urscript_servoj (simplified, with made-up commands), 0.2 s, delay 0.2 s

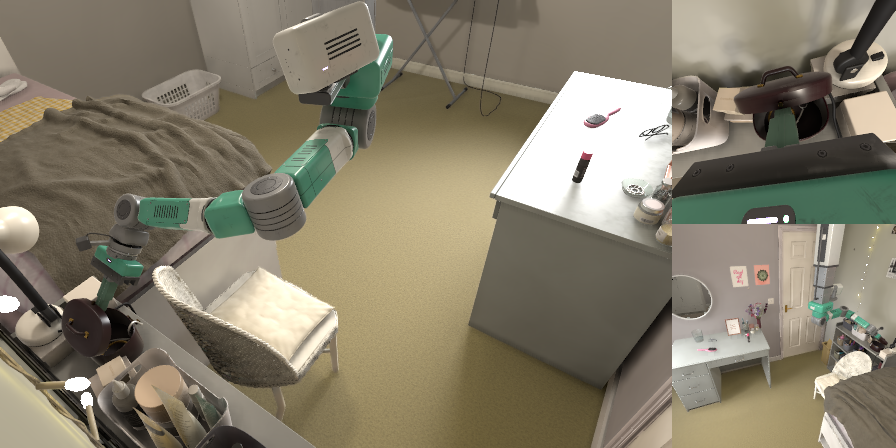R joints 3 94 104 95 -44 -71 89, 500 -446 975, 68 -25 -69, -35 -94 0, 0. Torso joints 284. Base. Camera 923 249 1739, -70 -23 -68, -27 96 -5
servoj([0.0483, 1.6373, 1.8118, 1.6627, -0.7735, -1.2380, 1.5509])
rq_move(255)
set_torso([0.284])
set_base([0.000, 0.000, 0.0000])

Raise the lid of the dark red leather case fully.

servoj([0.0627, 1.6508, 1.7806, 1.5846, -0.8543, -1.2151, 1.6374])
set_base([0.000, 0.000, -0.0001])
